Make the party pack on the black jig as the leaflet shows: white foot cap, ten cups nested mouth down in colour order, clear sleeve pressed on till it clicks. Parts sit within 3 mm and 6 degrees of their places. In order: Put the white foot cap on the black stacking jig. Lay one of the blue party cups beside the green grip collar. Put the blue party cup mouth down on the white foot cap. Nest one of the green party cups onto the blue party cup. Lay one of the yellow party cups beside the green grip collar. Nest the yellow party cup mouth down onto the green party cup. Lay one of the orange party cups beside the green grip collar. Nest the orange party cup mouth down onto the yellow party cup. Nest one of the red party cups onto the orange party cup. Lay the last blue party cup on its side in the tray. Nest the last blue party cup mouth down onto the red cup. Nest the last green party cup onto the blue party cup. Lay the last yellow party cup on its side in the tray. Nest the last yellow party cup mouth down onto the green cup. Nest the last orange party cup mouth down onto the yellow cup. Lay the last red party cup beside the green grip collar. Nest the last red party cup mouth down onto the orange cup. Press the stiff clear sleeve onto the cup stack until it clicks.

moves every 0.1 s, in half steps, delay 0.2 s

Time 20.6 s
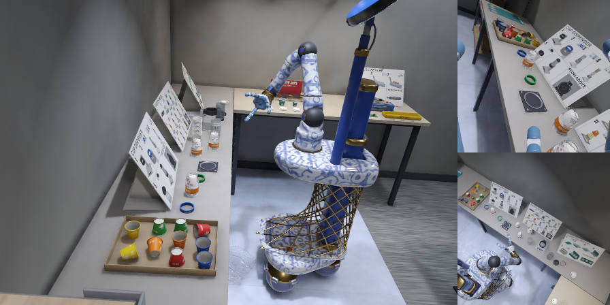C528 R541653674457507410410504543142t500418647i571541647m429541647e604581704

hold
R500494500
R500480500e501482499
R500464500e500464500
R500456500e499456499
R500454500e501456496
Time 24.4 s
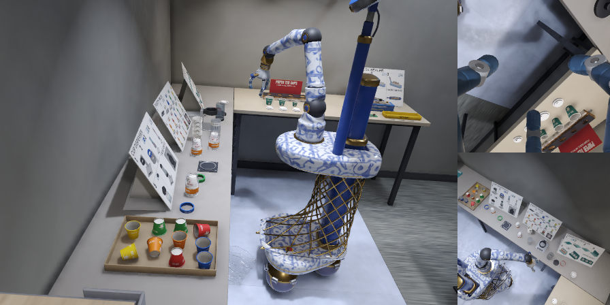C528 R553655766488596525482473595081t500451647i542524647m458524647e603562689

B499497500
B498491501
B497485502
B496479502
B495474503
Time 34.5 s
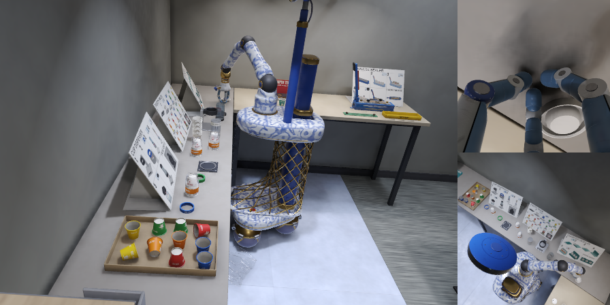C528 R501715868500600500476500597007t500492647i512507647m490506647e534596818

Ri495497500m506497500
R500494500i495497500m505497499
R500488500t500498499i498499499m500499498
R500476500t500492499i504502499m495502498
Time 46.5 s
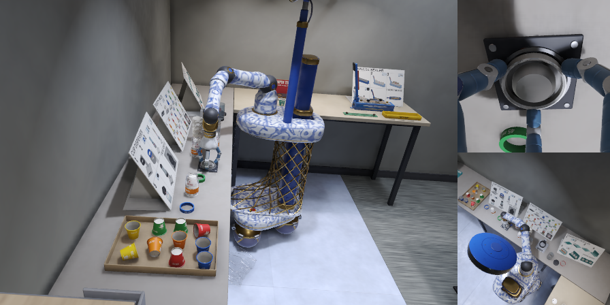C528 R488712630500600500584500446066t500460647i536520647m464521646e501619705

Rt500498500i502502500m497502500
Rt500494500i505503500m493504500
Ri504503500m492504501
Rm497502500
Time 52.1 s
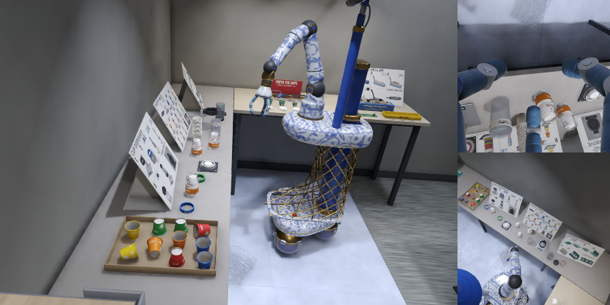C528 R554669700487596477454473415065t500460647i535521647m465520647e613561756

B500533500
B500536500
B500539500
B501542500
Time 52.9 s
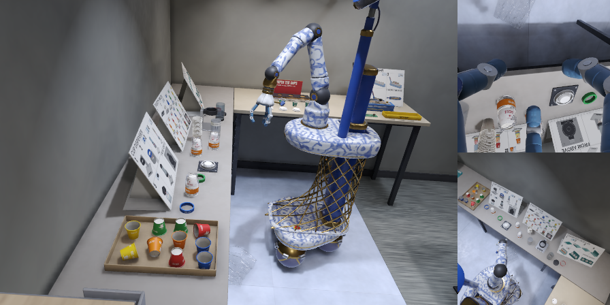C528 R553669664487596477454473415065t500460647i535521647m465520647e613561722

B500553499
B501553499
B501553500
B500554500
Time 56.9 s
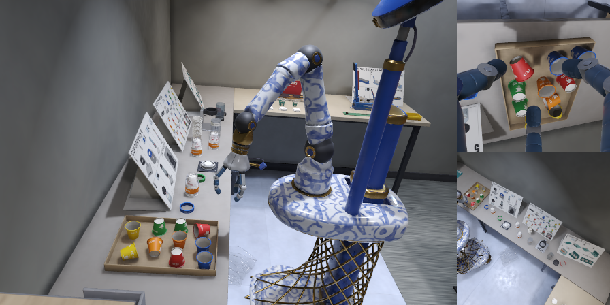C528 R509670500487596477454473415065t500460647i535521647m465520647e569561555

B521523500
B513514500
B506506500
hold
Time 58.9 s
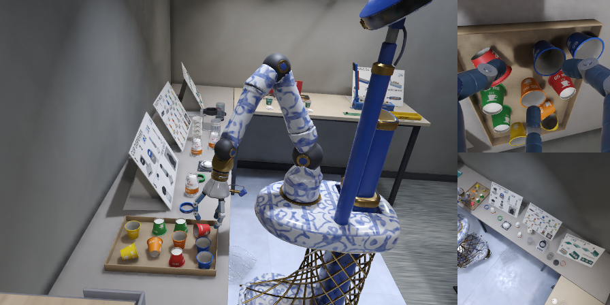C528 R497688489487596476452473417065t500460647i535521647m465520647e543567543

R497518489
R494534480
R493550476
R490558476
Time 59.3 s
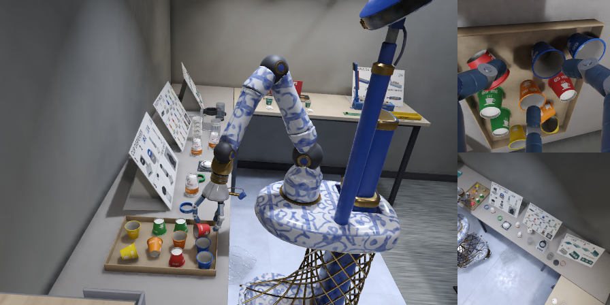C528 R496692487487596476452473417065t500460647i535521647m465520647e539568540

R490558479
R494548486
R496536490t500504500i498498500m503499500
R497522494t500506500i493496500m507496500
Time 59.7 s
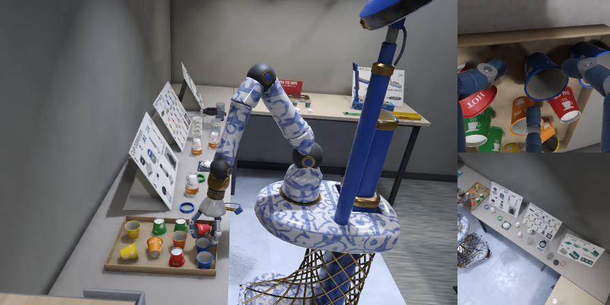C528 R495705483487596476452473417065t500460647i535521647m465520647e529574531

R497510497t500506500i491495500m504498500
R500504500t500506500i496498500m504497500
Rt500502500m502499500
Rt500502499i497499499m505498499
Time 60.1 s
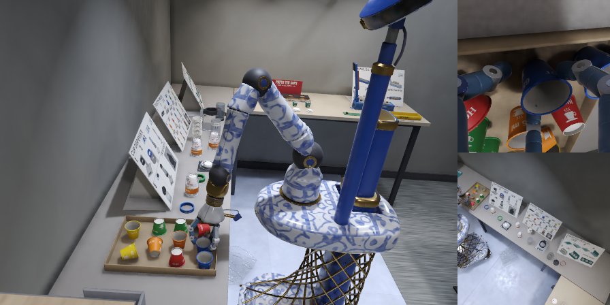C528 R494708482487596476451473417052t500468647i530517647m469517647e527576528

hold
Rt500503499i495497499m505498499
Rm505498499
hold
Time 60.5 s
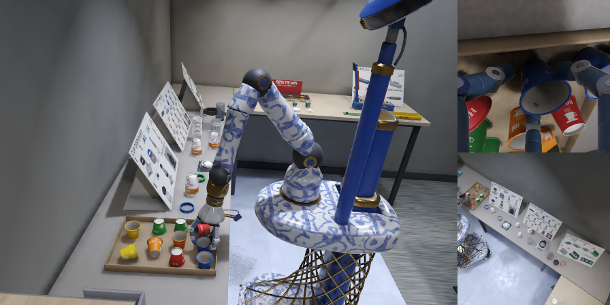C528 R494708482487596476451473417049t500469646i529516646m470516647e527576528

Ri496499499
R500498500
R500494500
R501486501
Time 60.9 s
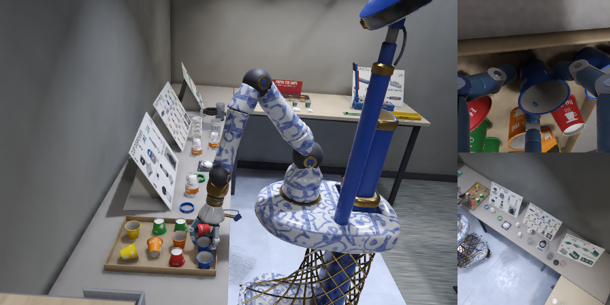C528 R494708482487596476451473417047t500471646i529515646m471515647e527576528

R501468504
R501454507
R503446514501506496500
R504444524503514492500
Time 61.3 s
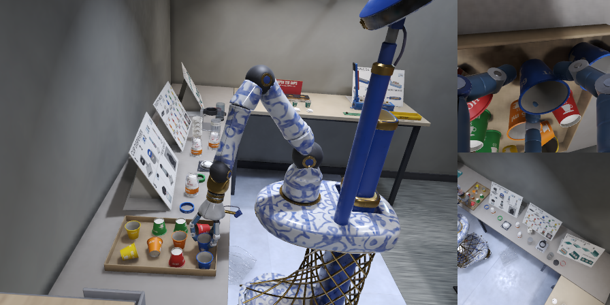C528 R495700483487596477451473417046t500471646i529515646m471515646e531573532

R504454538501524484500
R504468552501534479500
R504480561503542475500
R506488565503546472500
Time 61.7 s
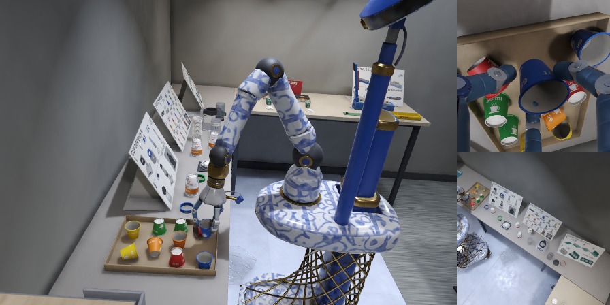C528 R496691493494598481432482429046t500471646i528515646m472515646e539569541

R507490566500548469500
R508492568497546469500
R506494568497544469500
R506496568494546469500e496516547
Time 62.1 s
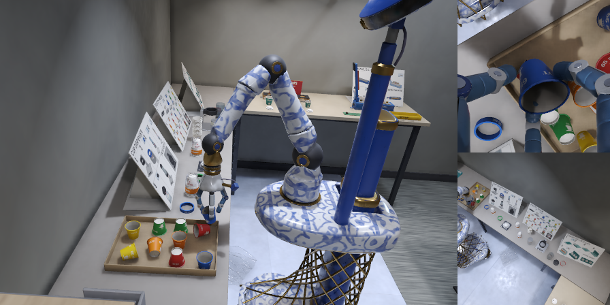C528 R498689505508598480411498454046t500471646i528515646m472515646e541569548

R506498571493546470500e496518552
R507500572492546469500
R504502572490544470500
R504504575489544472500
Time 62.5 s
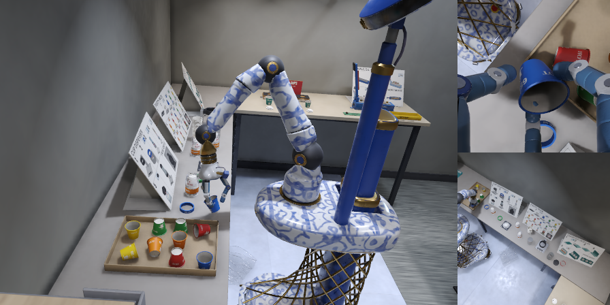C528 R499688520521593469403518487046t500471646i528515646m472515646e540572559

R506506576489544472500
R507506578486546472500
R506506579486546472500
R506508579486546475500
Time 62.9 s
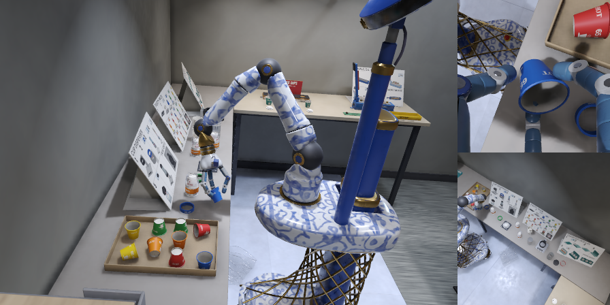C528 R500689539527582449412542521046t500471646i528515646m472515646e540578571

R507510578486546475500
R507510578484546476500
R504508578484544476500e517542557
R506508579484546476500
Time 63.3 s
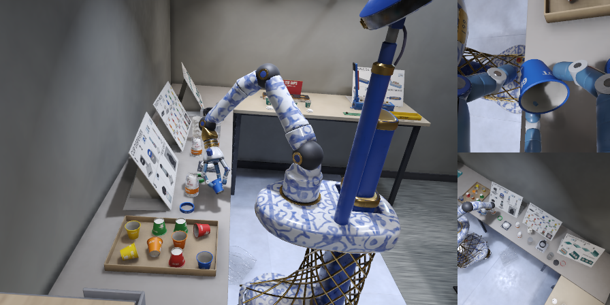C528 R501690553522572434430559541046t500471646i528515646m472515646e542586583

R506510576483546477500
R501512575483546477500
R499514575482546476500
R500516574482546476500
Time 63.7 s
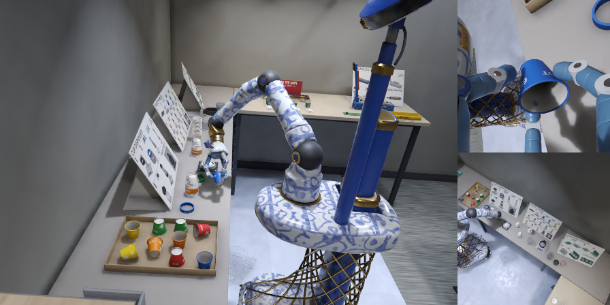C528 R501692570508559420459575552046t500471646i528515646m472515646e546596594

R500518574483546477500
R500520574483546477500
R503526568483542480500
R503532559484536482500
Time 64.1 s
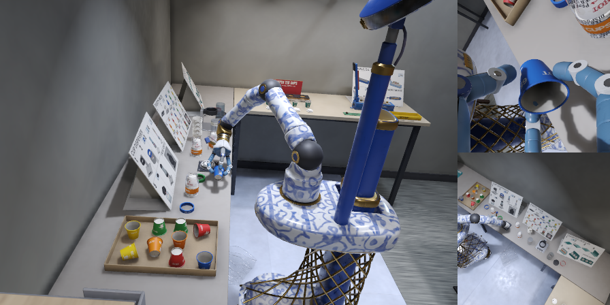C528 R500695587488547413493587548045t500471646i528515646m472515646e550607603

R501540541490526487500
R500546525493516493500
R500542511497508497500
R500536503
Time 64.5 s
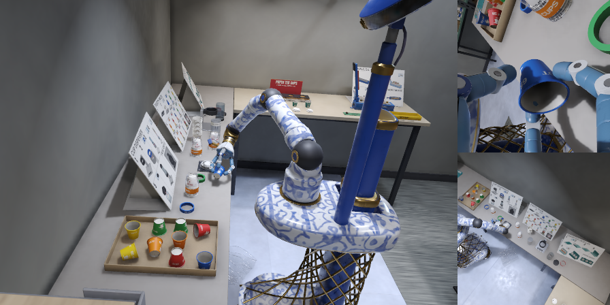C528 R500705597474540412511591539045t500471646i528515646m472515646e552619608

R500524500t500498501i499501500m501501500
R500512500t500494501i502503500m497503500
Rt500491500i505504500m495504500
Rt500493500i505504500
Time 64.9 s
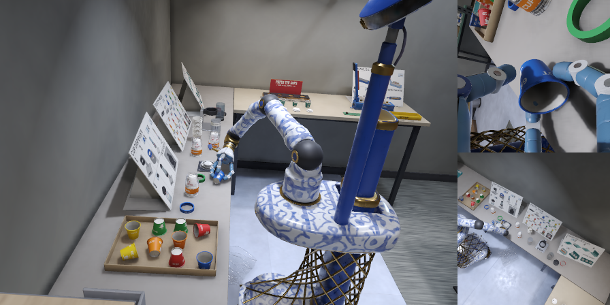C528 R500709598474541413512591539049t500469647i529516646m471516646e551624609

hold
Ri501501500
hold
hold
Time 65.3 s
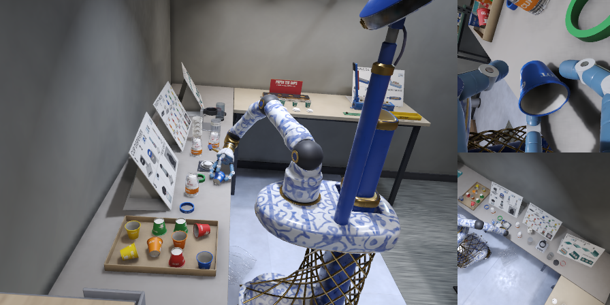C528 R500709597474541413512591539060t500462646i533519646m467519646e551623609

R500498497506500497500
R500496494513500496500
R499494493524500493500
R496492490537500489500
R494490486547498487500e487402450
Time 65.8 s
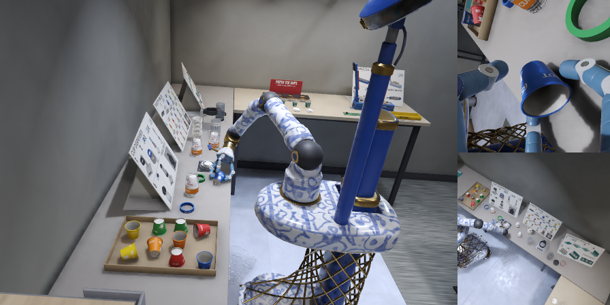C528 R500709597475550417515586548060t500462646i533519646m467519646e551616607

R494490483552498484500
R494492483555500484500
R492496483555500484500t500501500i499499500m501500500
R492500483555500484500t500503500i497498500m504498500
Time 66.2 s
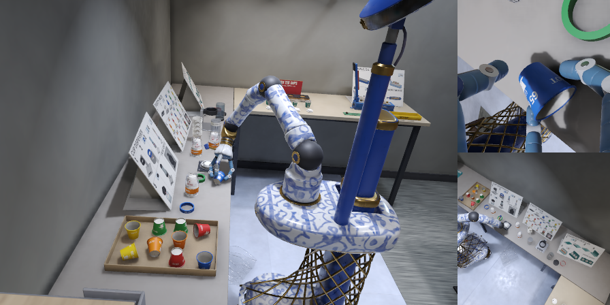C528 R499708594483580442523560577060t500462646i533519646m467519646e546595594

R493504482557498483500t500501500i499499500m501499500
R494506483557498483500
R493508484554500483500
R494508486550500484500
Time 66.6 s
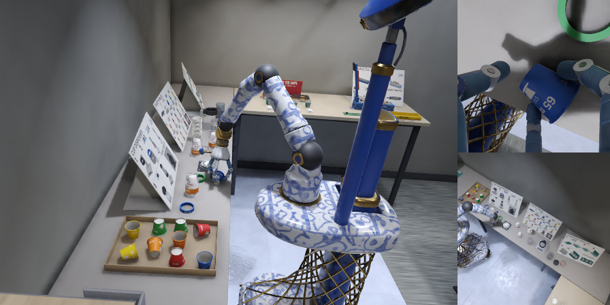C528 R498710591495599485528516595057t500463646i532518646m469518646e538582574

R494508489544500487500t500503500i498499500m502499500
R494508492533500490500t500505500i496498500m504498500
R497506494520500494500
R500504497510500496500t500505500i496498500m504498500
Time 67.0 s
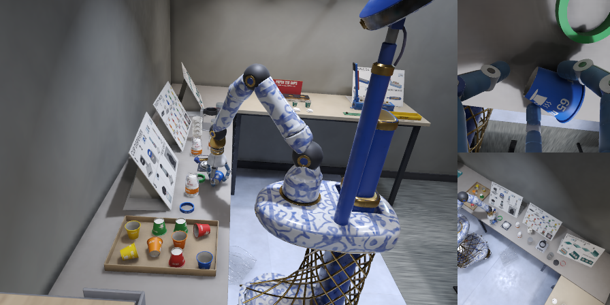C528 R498712590503599510528489595053t500466646i530517646m470517646e527580554

Rt500505500i496498500m504498500
Rt500501500i499500500m501500500
Rt500501499i497499499m503498499
hold
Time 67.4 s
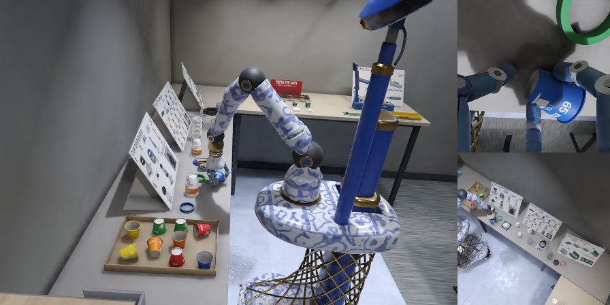C528 R498712590504599515528485595046t500471646i528516647m472516647e525581550

Rm503499499
hold
hold
R500494500
R500484500
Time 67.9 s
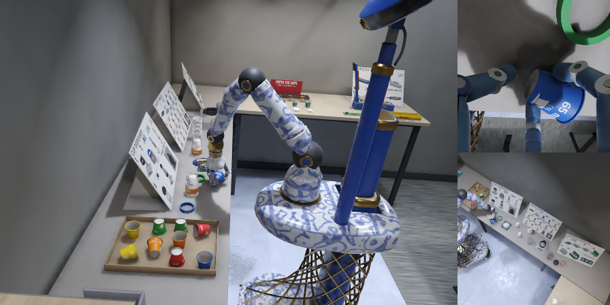C528 R498713590505599515528484595044t500472645i527515646m473515646e525581550

R501466499
R501452499
R500444503496506504500
R501446507489512508500
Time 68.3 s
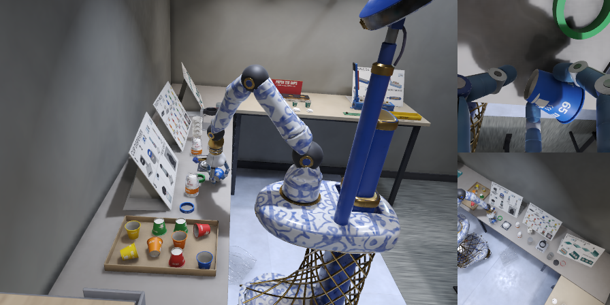C528 R498704589504599514528485595044t500472645i527515646m473515646e529577548

R504458516480520514500
R504472524473528518500
R506484531467532524500
R506492531465532530500
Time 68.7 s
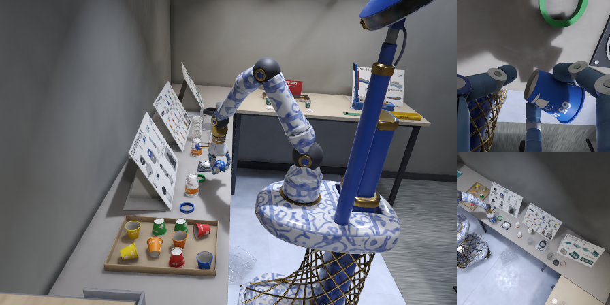C528 R498696592495600502543500591044t500471645i527515646m473515646e539572554

R506498531465532533500
R507500530465532533500
R506502528465530535500
R507504527466530540500
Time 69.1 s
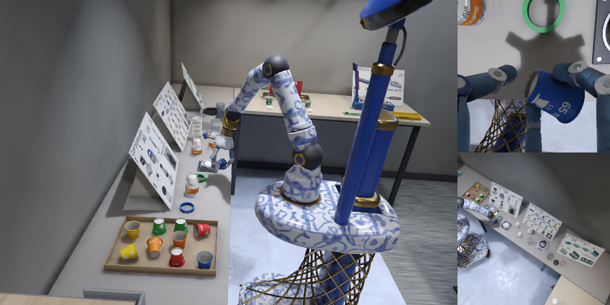C528 R498695598471594481559533573044t500471645i527515646m473515646e549573570

R507504524467528541500
R507504524470528541500
R507506524473530544500e568542574
R508506523476532544500e571548571
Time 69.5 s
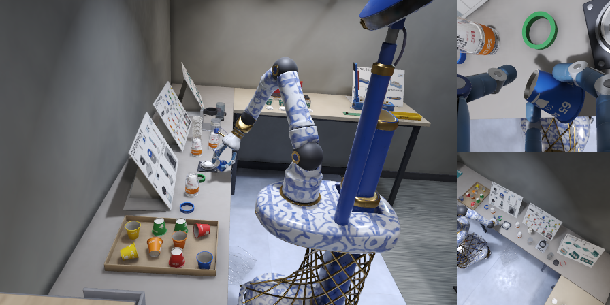C528 R499695604437572470557569545044t500471645i527515646m473515646e560579585

R508506523477534545500
R506506520480534545500
R506508517482534544500
R504510516483536542500
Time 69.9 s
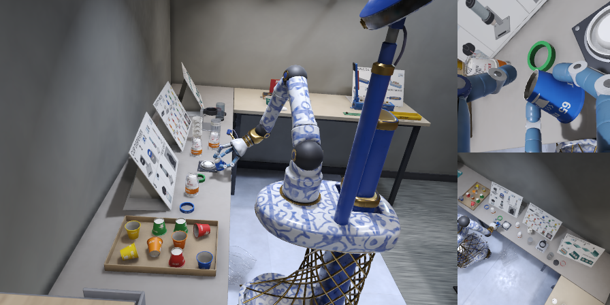C528 R499695608414547478542588523044t500471645i527515646m473515646e575591599

R504510516486538542500
R504510516487540541500
R506512511487538535500
R504510510490532530500
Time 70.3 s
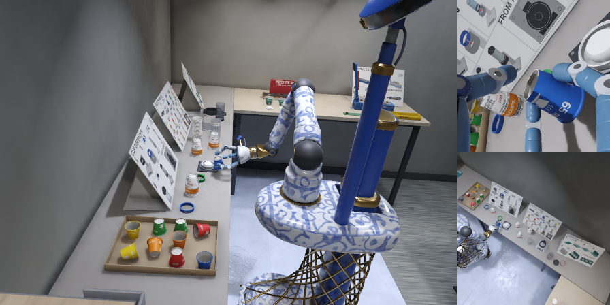C528 R499696613401517501517599504044t500471645i527515646m473515646e587608609

R504508507493524521500
R504504504496516513500
R501502501497508506500
hold
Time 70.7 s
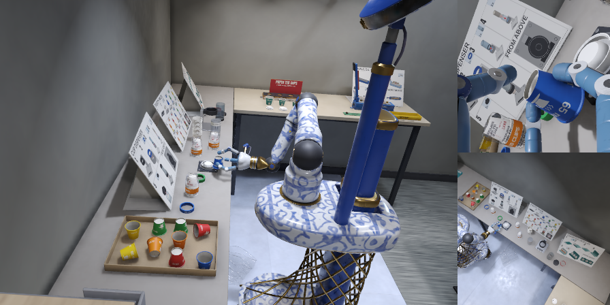C528 R500697615402501519500600497044t500471645i527515646m473515646e592621613

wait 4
R499498499
hold
R499500499
hold
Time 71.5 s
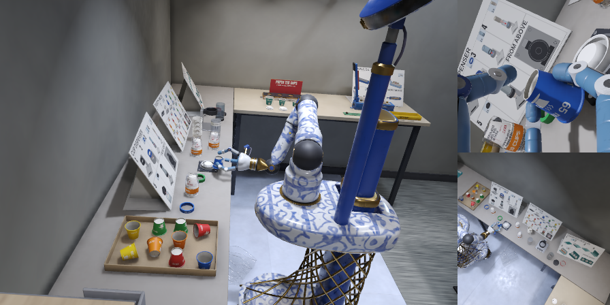C528 R500697615402501520500600497044t500471645i527515646m473515646e593622613

hold
R494498506
R486498514
R475500528
R465500538
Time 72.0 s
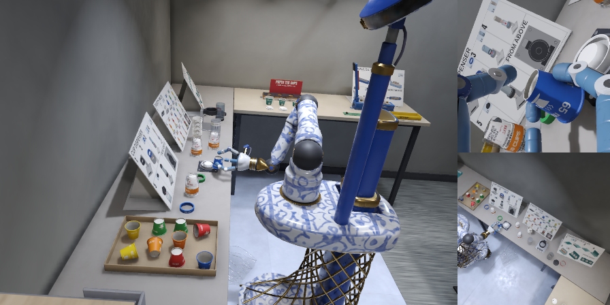C528 R499697616402501520500600497044t500471645i527515646m473515646e592622613

R458502542
R459506541
R470514533
R482520521
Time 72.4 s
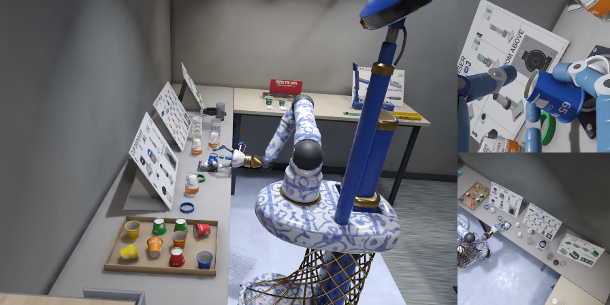C528 R490698625402501519500600496044t500471645i527515646m473515646e586623614

R493524510
R497522503
R500514500t500498501i499500500m500501500
R501508499t500495501i502502500m497502500
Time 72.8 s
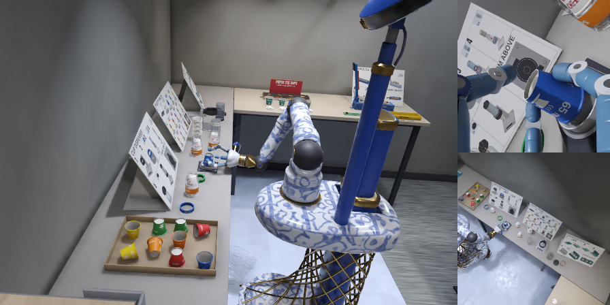C528 R488702628402501519500600497044t500471645i527515646m473515646e583628615

R500504500t500493501i504503501m496503501
Rm496502500
hold
Ri501501500m499501500
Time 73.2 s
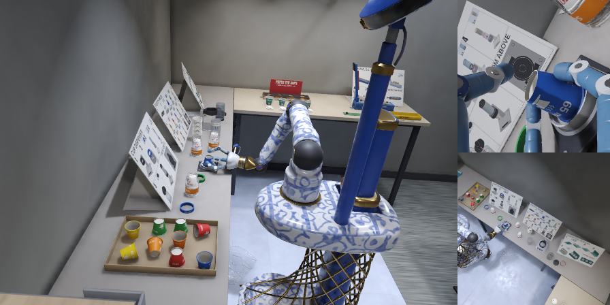C528 R488704628402501520500600497053t500465647i530517647m470517647e583629616

hold
hold
R501494499
R500486497
R497470494
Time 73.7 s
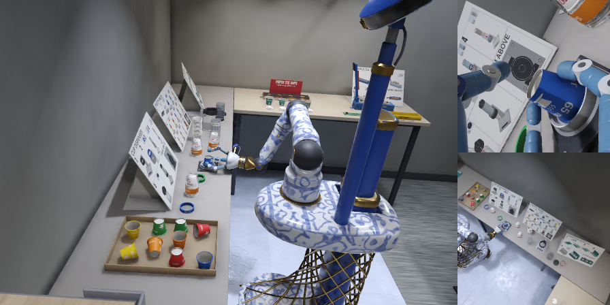C528 R488703628402501520500600496056t500464647i531518647m469518646e583629615

R494454489500496497500t500502500i498499500m502499500
R487444470503490492500t500503499i496498499m504498499
R477444449506484486500t500501500i499499500m501499500e487418476
R466450424507478479500e477414469
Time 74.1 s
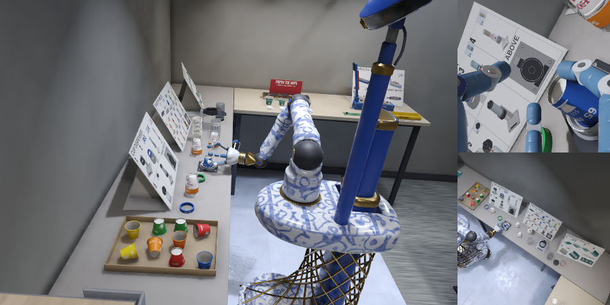C528 R486694625401504517503600497052t500466646i530517647m471517646e583618613

R462458405510472476500
R462464394513468473500
R460466390514466472500
R462468388516466470500
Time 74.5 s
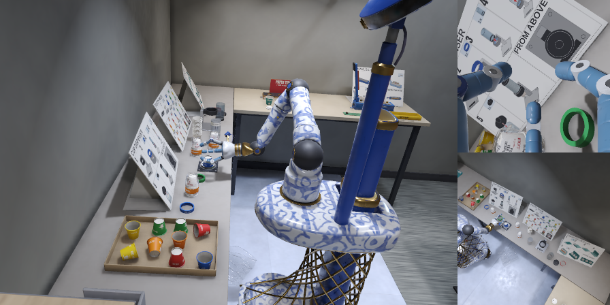C528 R479685604402521498521598507052t500466647i530517647m471517646e576599605

R462472388518468470500
R463480387523468469500e456428422
R466486384527468467500e459438419
R473492385530468467500
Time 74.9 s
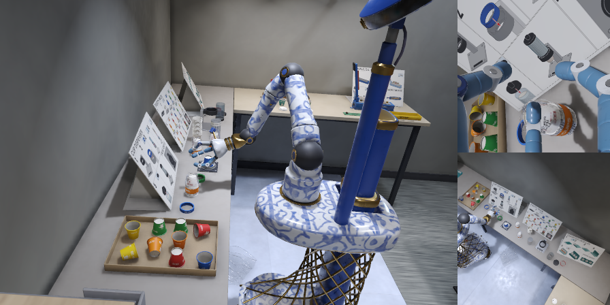C528 R471680579413544480538588528052t500466647i530517647m471517646e565581589

R479500385531468469500
R487508385534470469500
R496512385535470470500
R504514383535468470500
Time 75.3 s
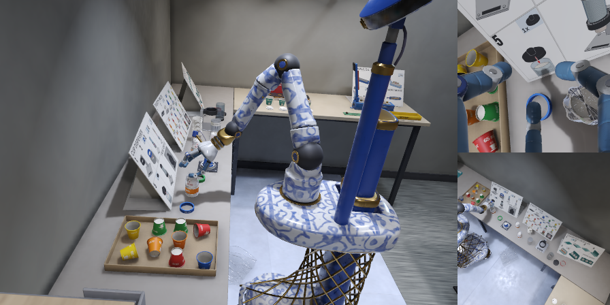C528 R467681554432569475546567558052t500466647i530517647m471517646e555570570

R509518384534470472500
R516518383534470472500
R521516383533468473500
R523512393528472477500e446518477
